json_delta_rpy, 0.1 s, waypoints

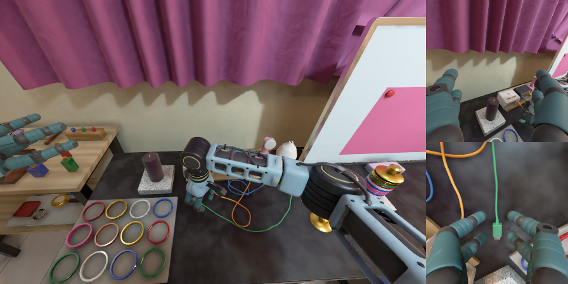R 429 53 38, -2 -3 -100, -85 52 0, 31, tips 19 -24 131, 19 23 131, -19 23 131, -19 -24 131. L 384 341 359, 88 -48 -7, -46 -87 16, 112, tips 19 66 131, 19 -66 131, -19 -66 131, -19 66 131. Base. Camera 137 5 558, 75 3 -66, 4 -100 0

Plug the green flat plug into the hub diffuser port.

{"right": {"position": {"x": 0.8, "y": -0.4, "z": -23.7}, "rotation": {"roll": 0.4, "pitch": -0.4, "yaw": -0.4}, "index": {"index_x": 0.0, "index_y": -0.4, "index_z": -0.1}, "middle": {"middle_x": 0.0, "middle_y": -0.1, "middle_z": -0.1}, "ring": {"ring_x": 0.0, "ring_y": -0.1, "ring_z": -0.1}}, "left": {"position": {"x": 0.0, "y": 0.5, "z": -0.2}, "rotation": {"roll": 0.0, "pitch": -0.1, "yaw": 0.0}}, "base": {"forward": 0.3, "left": 0.0, "turn_left": 0.0}}
